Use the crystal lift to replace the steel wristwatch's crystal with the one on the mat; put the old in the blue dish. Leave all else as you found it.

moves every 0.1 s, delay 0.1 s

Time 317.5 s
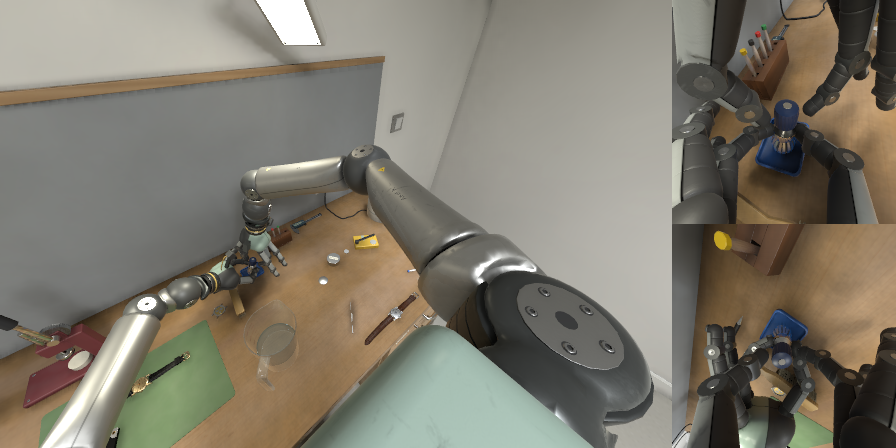C542 R431645373474597498591524466034t500473645i523602630m500524647r477596635e517551353 L427654372538553576578525443020t500520645i523422645m500483645r477422645e408609243 E461541

R500499499491534500500t500506500
R500499498495519499500t500506500m500495500
R500499498498506499500t500506500m500495500
Rt500503499m500497499
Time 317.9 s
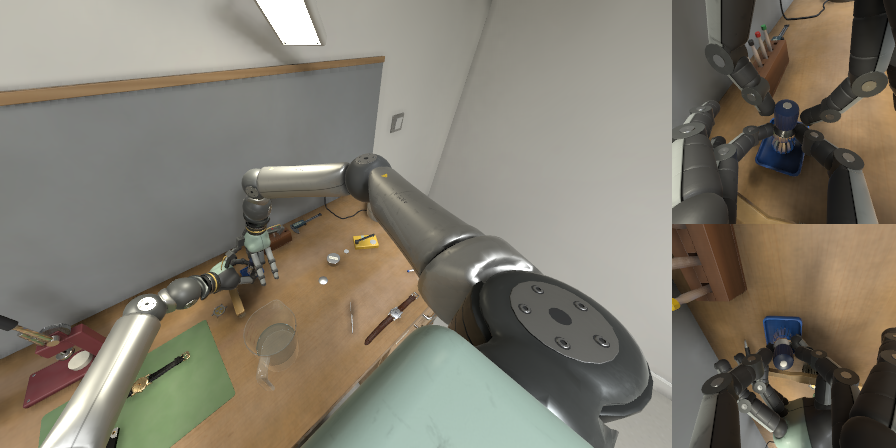C542 R431645373474597498565516426024t500478645i523602629m500520647r477602629e518555353 L427654372538553576578525443020t500520645i523422645m500483645r477422645e408609243 E461541

Rt500508497i500497503m500489496r500497503
Rt500514494i500494505m500480491r500494505
R501499499501497501500t500517493i500494505m500477489r500494505
R501499499505484501500i500494505m500477489r500494505
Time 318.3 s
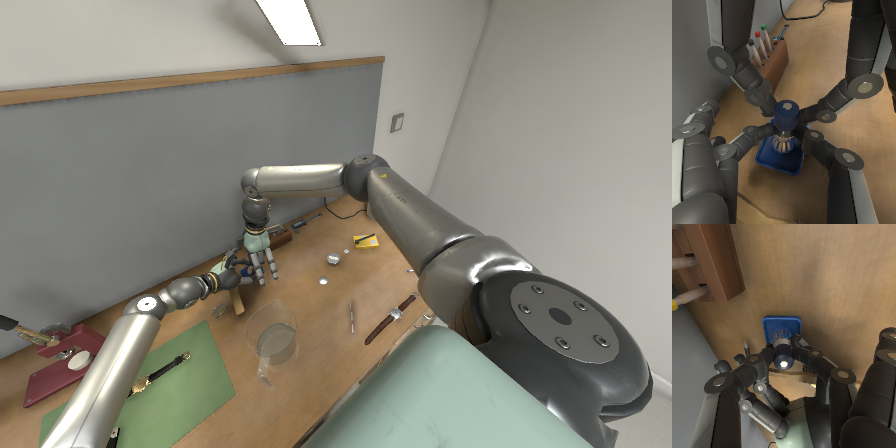C542 R431645373474597498565515425019t500480645i523601630m500516646r477601630e518555353 L427654372538553576578525443020t500520645i523422645m500483645r477422645e408610243 E461541

R501498499509470501500t500518493i500494505m500476489r500494505
R500498498511460500500t500519492i500493505m500474488r500494505
R500498498512455500500i500493505r500494504
R500498498512454501500
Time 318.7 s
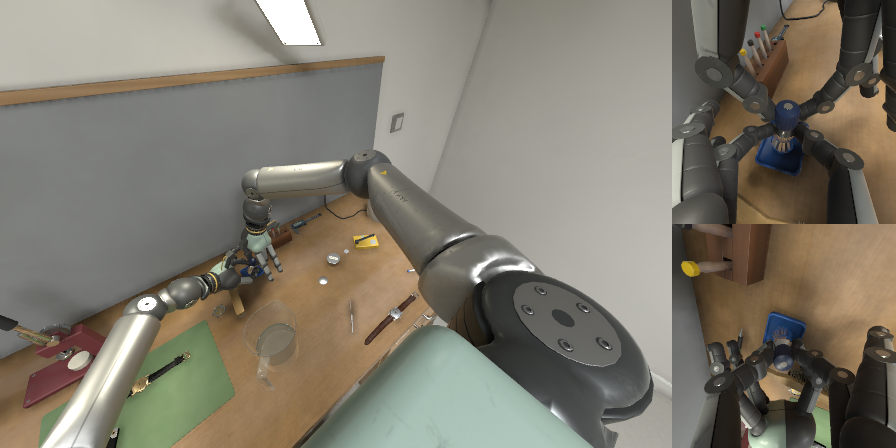C542 R431645373474597498588523459017t500481644i523592638m500515645r477593637e518552353 L427654372538553576578525443020t500520645i523422645m500483645r477422645e408610243 E461541

R501498498513454501500i500496502r500497502e494484498
R501499498513454501500i500498501r500496502 L500499499
R501499497512454501500i500498501r500496502
R501499497511459501500i500496502 L499499499500499500500
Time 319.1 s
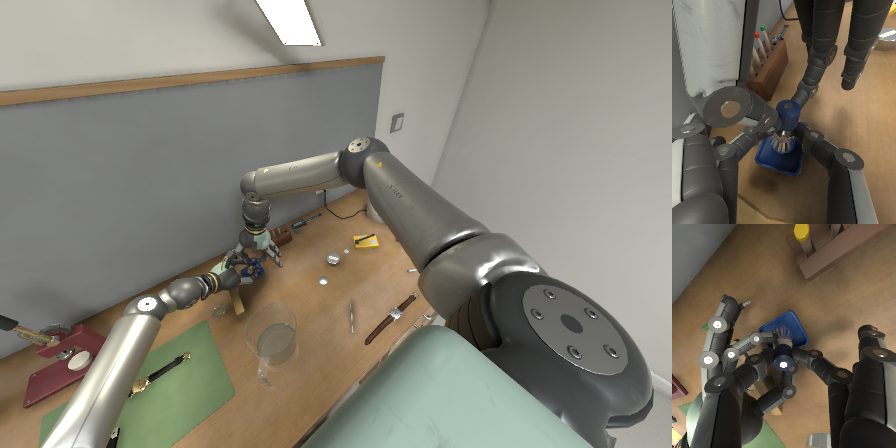C542 R431645374474597498594526521017t500481644i523587641m500515645r477589640e516545352 L427654371538553576578525443020t500520645i523422645m500483645r477422645e408610242 E461541

R501499498509467501500r500496502
R502499497505481500500
R502499497501494500500i500497501r500496502
R501499497500499500500
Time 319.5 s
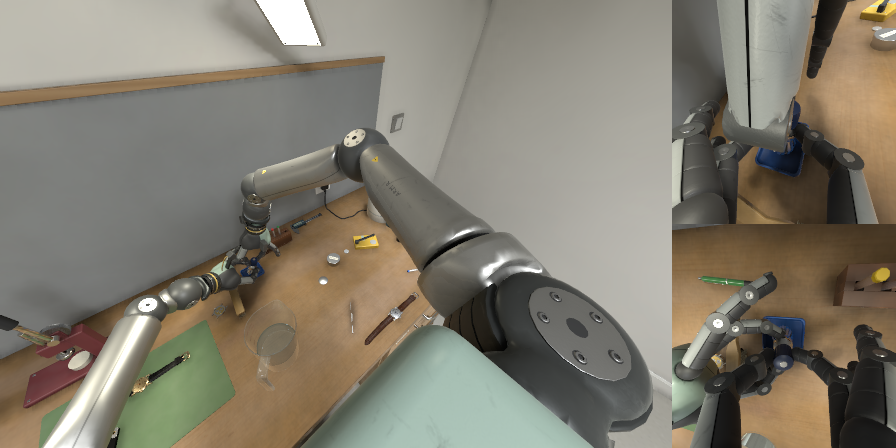C542 R431645374474596498566519572017t500481644i523583643m500515645r477583643e515541351 L427654371538553576578525443020t500520645i523422645m500483645r477422645e408610242 E461541

Ri500497501m500474487r500497501
Rt500515494i500498501m500480491 Lt500474488m500534482
Rt500505499i500501500m500493498r500501500 L499498500
R502497498t500499500m500500501r500502499 L499497500
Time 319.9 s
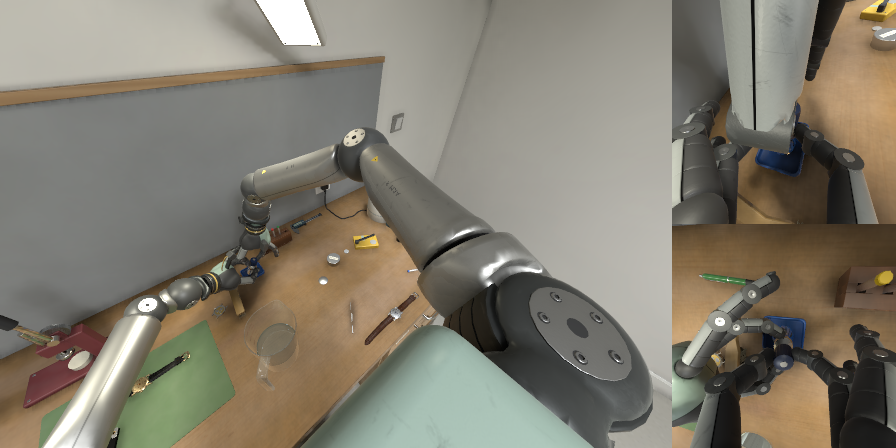C542 R431645374474596498565519573017t500481644i523580644m500515646r477579645e515541351 L427654371538553576578525443020t500520645i523422645m500483645r477422645e408610242 E461541

R502495498m500501500 L499495500
R502494498t500499499 L499493499
R501493498m500500499 L499491499
R501491498499502500500t500498499m500502499 L500490499
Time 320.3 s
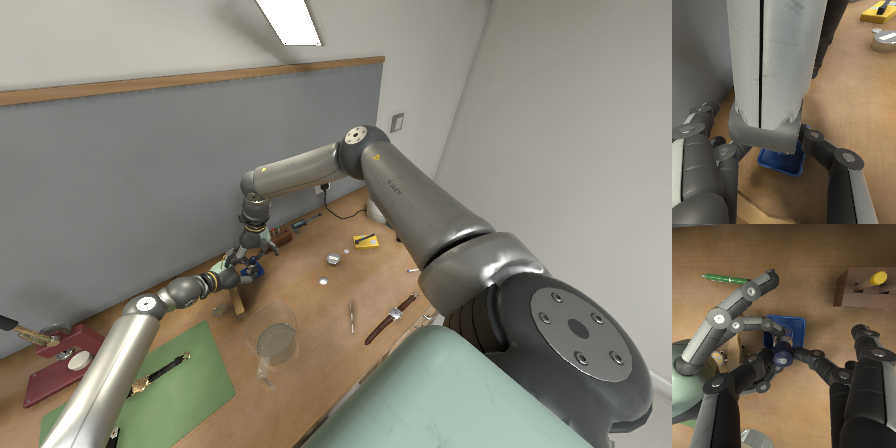C542 R431644373474596498565519573022t500479645i523581644m500518646r477581644e515540351 L427653371538553576579525443020t500520645i523422645m500483645r477422645e408610242 E461541

R500491498497510498500t500494500i500507496m500507500r500507496 L500491499500500499500
R498492499495521496500t500493500i500512492m500507500r500513493 L500492498500500497500
R495490499493532494500t500496501i500513492m500505501r500513492 L499491498501501494500
R494488498492541492500t500499501i500513491r500512491 L498490498501501492500
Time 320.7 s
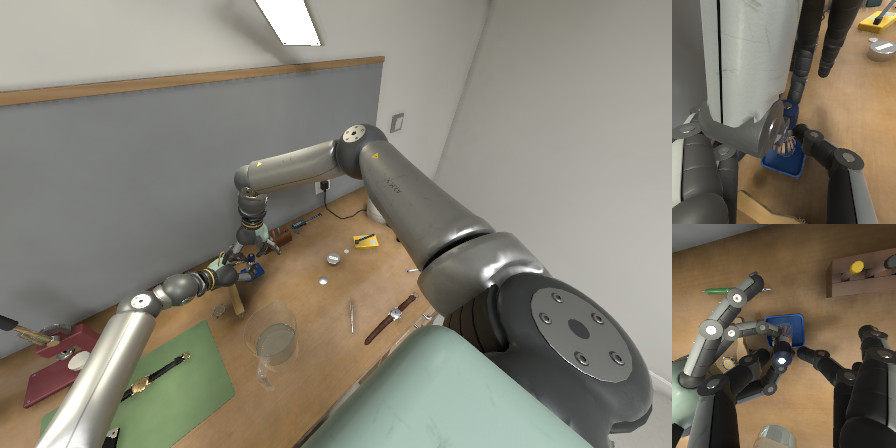C542 R431640374477597498581520555033t500473644i523589639m500524646r477591638e514540351 L427649372539552576579522443020t500520645i523422645m500483646r477422645e407609242 E461541

R493487498493546490500i500510492r500505496 L497488498501500491500
R493487497494546489500r500505496 L497488498501500490500
R493487497496547490500i500504497 L497489498501500490500
R495488497498543491500r500504497 L498489498501500491500
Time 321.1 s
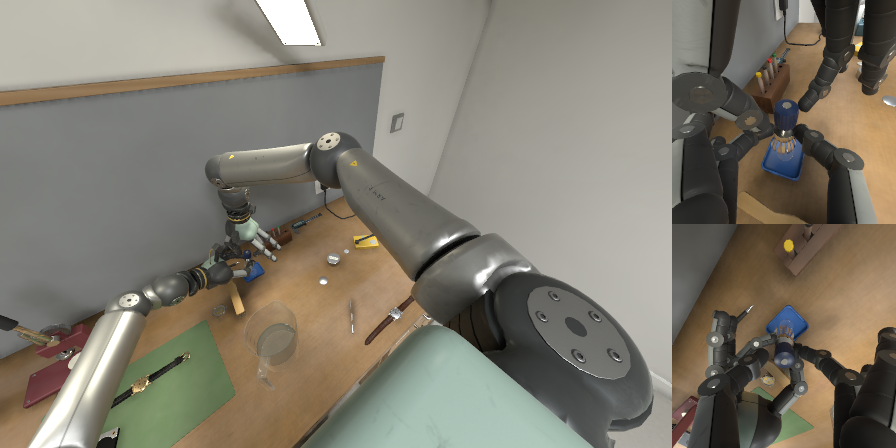C542 R428634373491600499599509489035t500473645i523601631m500525647r477596635e502541346 L426645372547545576582512443020t500520645i523422645m500483646r477422645e407608243 E461541

R497491498499534493500i500501499e467502478 L499491498500500494500
R499493498500522496500r500504497 L500494499500500496500
R501495499500511498500r500504496 L501496499
hold
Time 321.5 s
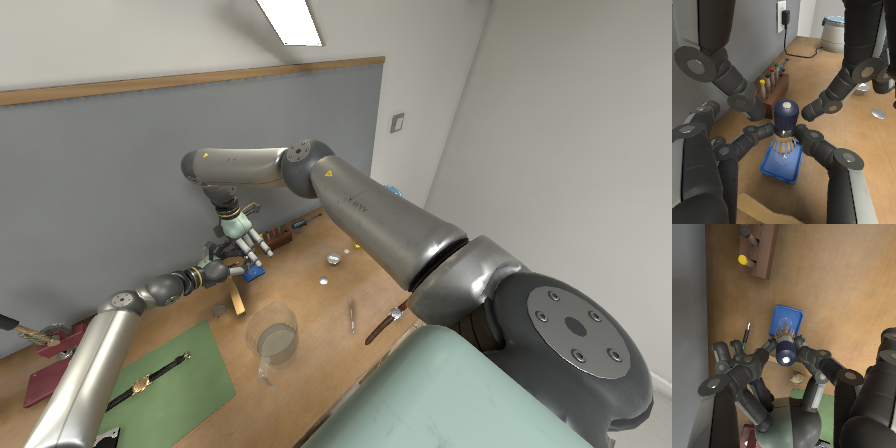C542 R426631373500600500584500446035t500473645i523602629m500525647r477600632e491542338 L425642372550540577582504444020t500520645i523422645m500483646r477422645e407607244 E461541

R502500498r500503497 L501499499
hold
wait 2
L501499498
hold
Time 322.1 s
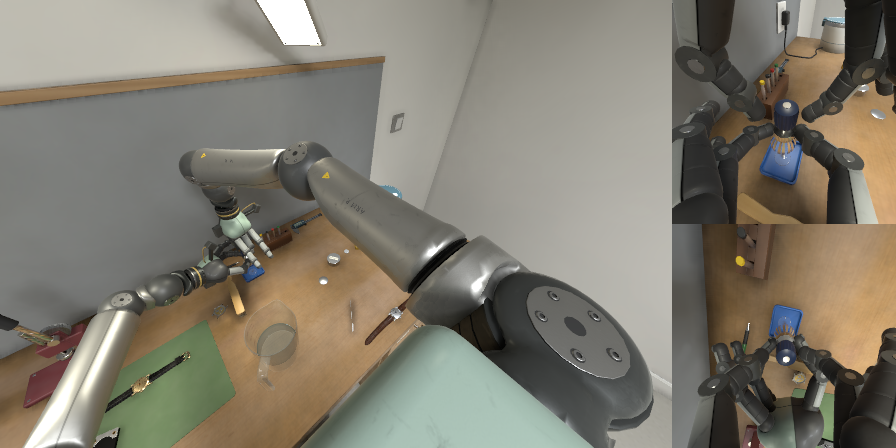C542 R426631373500600499584500446034t500473645i523602629m500525647r477600632e489542337 L425642371550540577582505444020t500520645i523422645m500483646r477422645e407607244 E461541

Rr500504496
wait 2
R501499491 L500498491
R499498482e504495503 L498497482
R498497470e506489503 L496497471500500499500
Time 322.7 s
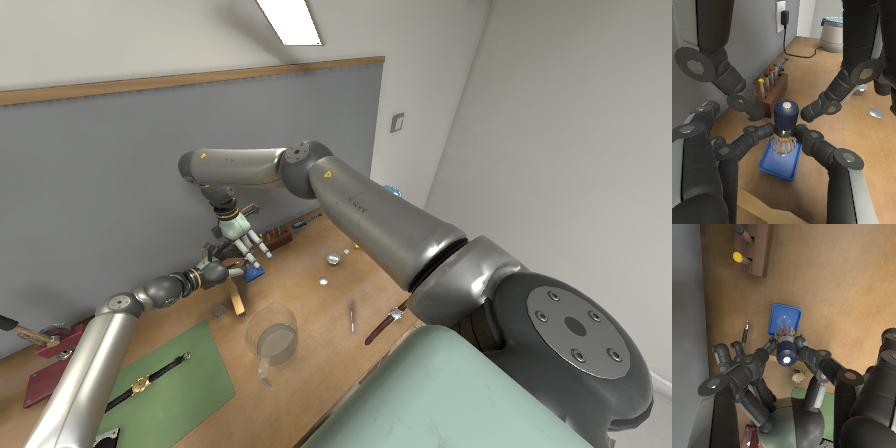C542 R426631371500600499584500446034t500473645i523602629m500525647r477600632e490542337 L425642369550540577582505444020t500520645i523422645m500483646r477422645e407608242 E461541

R496496461e504489501 L495496463
R495496455e500489498 L494497456500501499500
R494496453500501500500e498492497 L493497454
R495497458e497497497 L494497459
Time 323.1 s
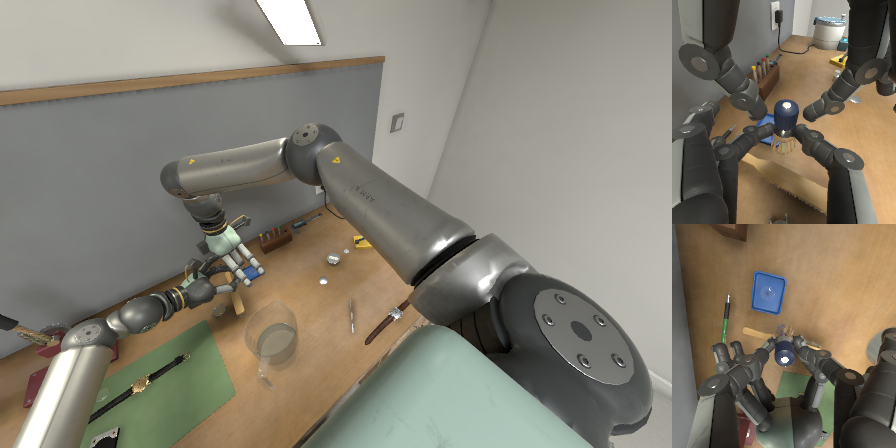C542 R424630355500600500584500445034t500473645i523602629m500525647r477600632e493536339 L422640353551540576582503443020t500520645i523422645m500483646r477422645e404615228 E461541

R496498465e495499496 L496498466
R497499476 L498498477
R499499485 L499499485
R501499493 L500499493
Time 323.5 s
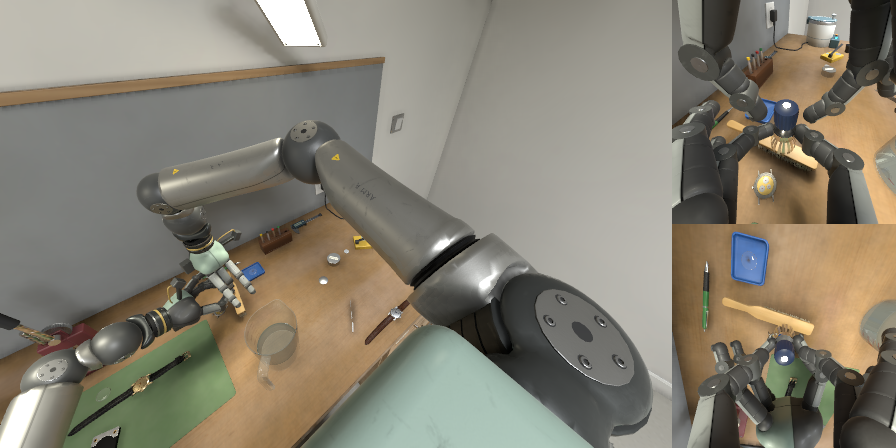C542 R421629342500600500583500445034t500473645i523602629m500525647r477600632e492534339 L420640340551540576582503443020t500520645i523422645m500483646r477422645e402619215 E461541

hold
hold
L502499500
hold
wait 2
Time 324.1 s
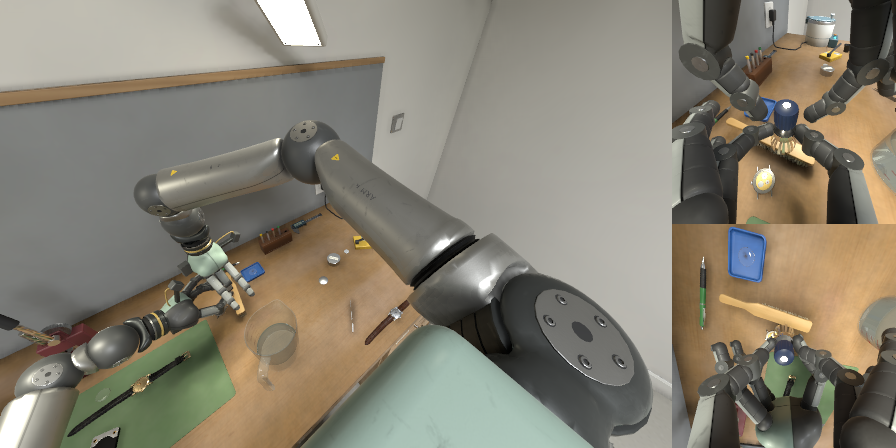C542 R421629340500600500583500445034t500473645i523602629m500525647r477600632e492534338 L420640339551540576582503443020t500520645i523422645m500483646r477422645e402619213 E461541

R501499500 L502499500499500500500t500474487m500534483
hold
R502499500 L501499500500500500500
hold
Lt500476489m500536481
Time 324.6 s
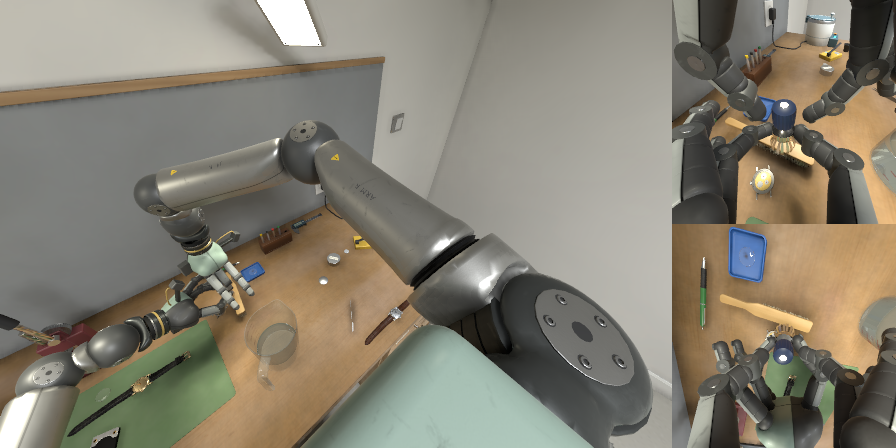C542 R421629341500600500583500445034t500473645i523602629m500525647r477600632e492534338 L420640339551540576582503443020t500519644i523422645m500481647r477422645e402619214 E461541

B500503504
B499511516
B497522533
B496532549
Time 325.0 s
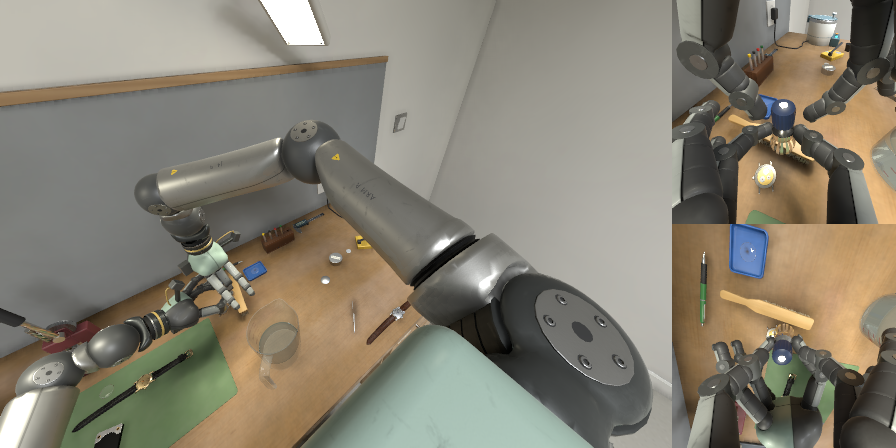C542 R421629340500600500583500445034t500473645i523602629m500525647r477600632e490534337 L420640339551540576582503443020t500518644i523422645m500481647r477422645e400619211 E461541

B495539559
B494543564
B494543563
B495538558
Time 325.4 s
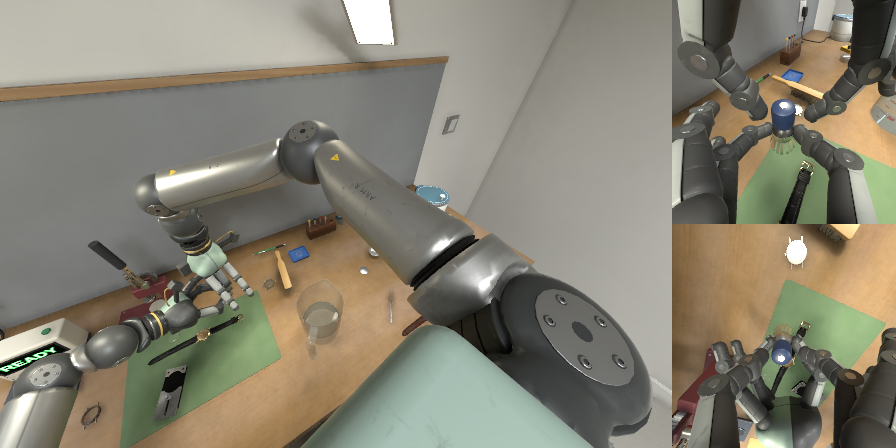C542 R421629340500600500584500445034t500473645i523602629m500525647r477600632e493534338 L420640338551540576582502443020t500518644i523422645m500481647r477422645e402619213 E461541

B496531548
B497521533
Lt500477489m500537480 B498510516
L504499503
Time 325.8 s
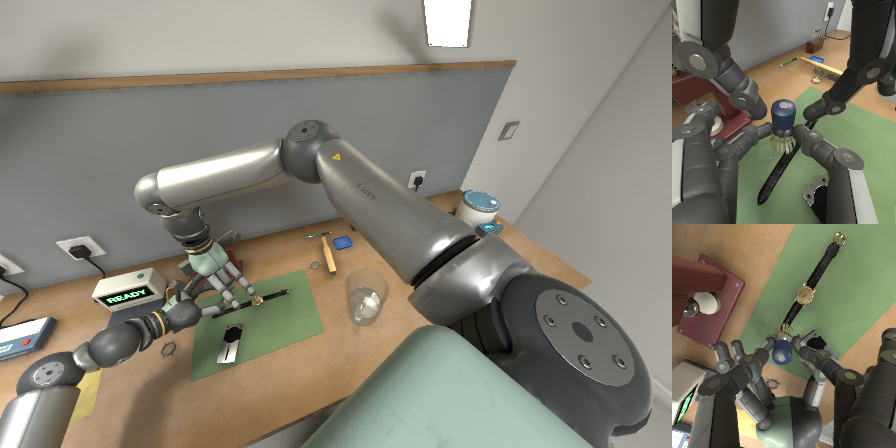C541 R422629341501600500583500445034t500473645i523602629m500525647r477600632e494534340 L421640340552540576582503443020t500518644i523422645m500481647r477422645e403619215 E461541

hold
hold
hold
hold
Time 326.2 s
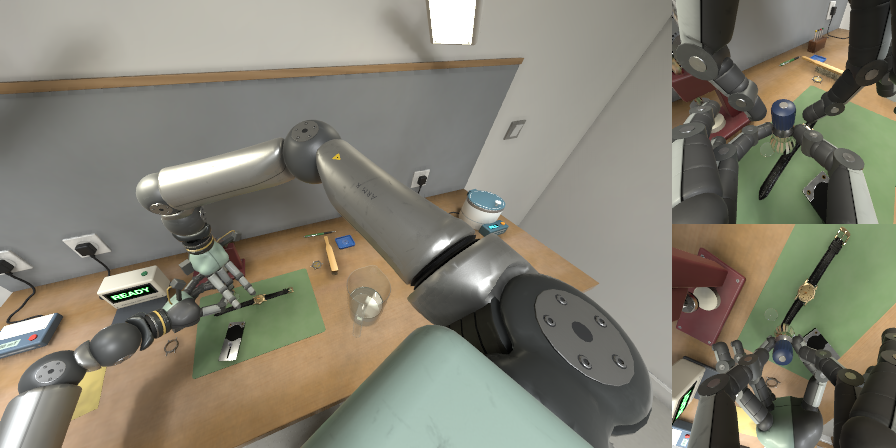C542 R421629341500600500583500445034t500473645i523602629m500525647r477600632e491534338 L420640339551540576582503443020t500518644i523422645m500481647r477422645e401619213 E461541

hold
hold
hold
R501502508 L501502507500500501500
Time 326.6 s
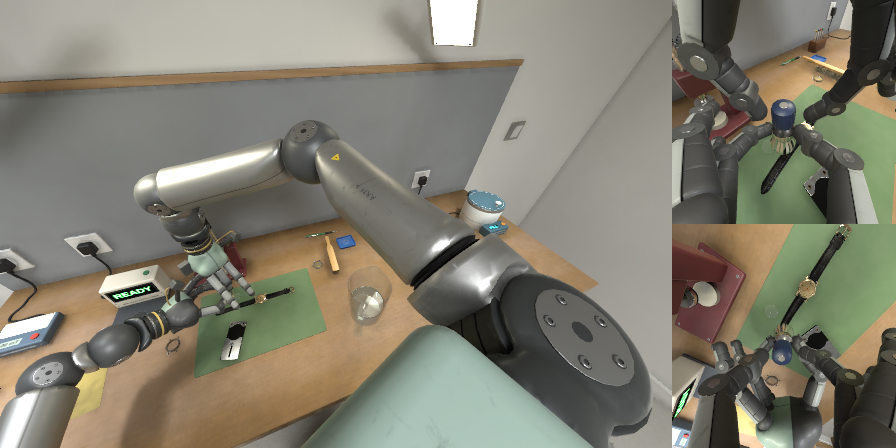C541 R421629341500600500583500445034t500473645i523602629m500525647r477600632e492534339 L420640339551540576582503443020t500518644i523422645m500481647r477422645e402619214 E461541

R499506515 L499506514501500502500
R497513519 L497512519501500502500
R497518519 L497517519501500502500
R499517512 L498515512
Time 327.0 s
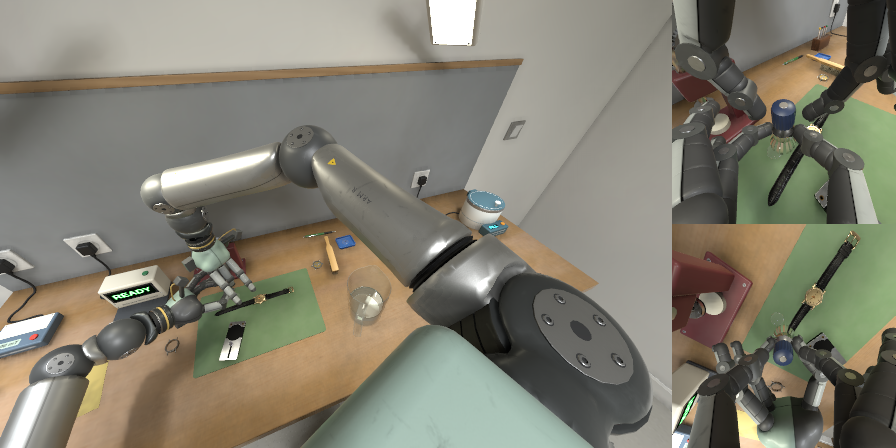C542 R420631345500600500583500445034t500473645i523602629m500525647r477600632e490537338 L419642343551540576582504443020t500518644i523422645m500481647r477422645e402618219 E461541

R501512504 L500511503
R502505499 L502504499
hold
L501499499
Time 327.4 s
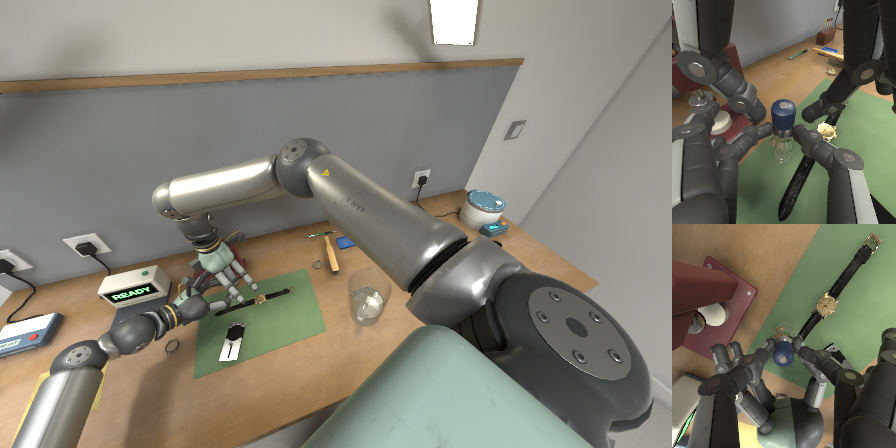C542 R420638349500600500584500445034t500473645i523602629m500525647r477600632e489541337 L419648347550540576582506443020t500518644i523422645m500481647r477422645e403618221 E461541

hold
hold
hold
R502501498500493500500 L501501499
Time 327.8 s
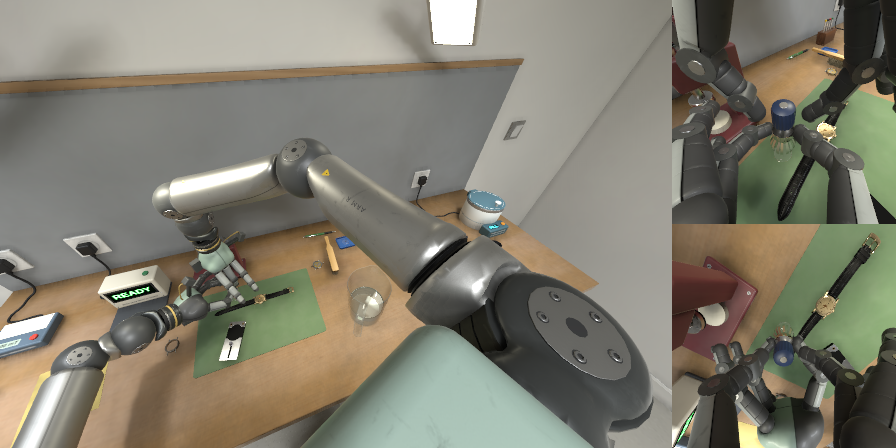C542 R420638349500600500583500445034t500473645i523602629m500525647r477600632e489541337 L418649347550541576582506443020t500518644i523422645m500481647r477422645e403618221 E461541

R502503498500484500500 L501503498
R501506499501474501500 L501506498
R500509499501467501500 L501508499
R501509499500466500500 L501509500
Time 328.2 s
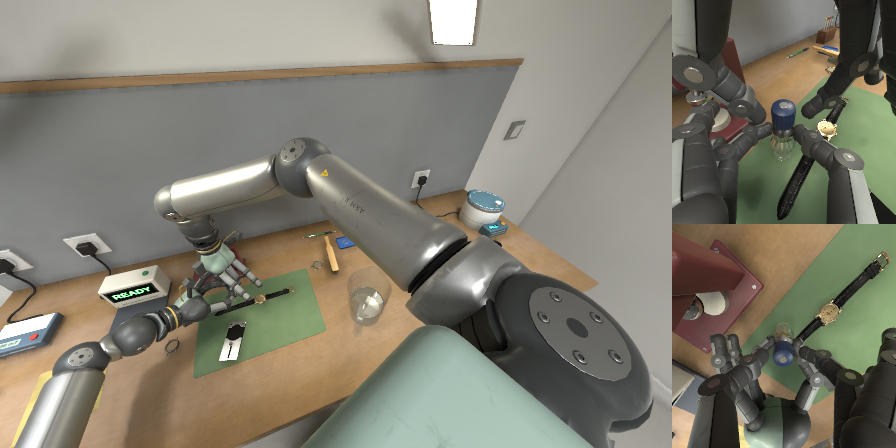C542 R420640349500600500594500465034t500473645i523602629m500525647r477600632e489540337 L418650347550541576582506443020t500518644i523422645m500481647r477422645e403618221 E461541

R501508498500470500500 L501508499t500477490m500538479
R501505499501478500500 L501505499
R502503499500486500500 L501503499
R501500499500493500500
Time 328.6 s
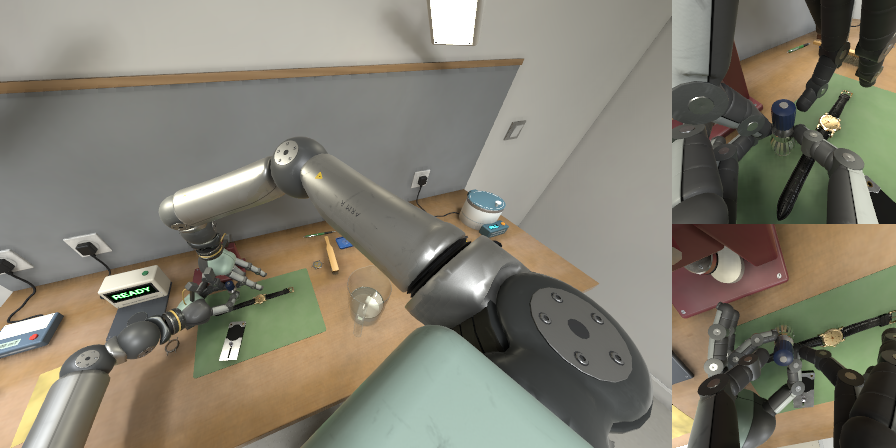C542 R420644349500600500600500506034t500473645i523602629m500525647r477600632e487539335 L418654347550541576582506443020t500519644i523422645m500481647r477422645e404618221 E461541

hold
hold
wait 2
R502500499 L501500499
R502501499
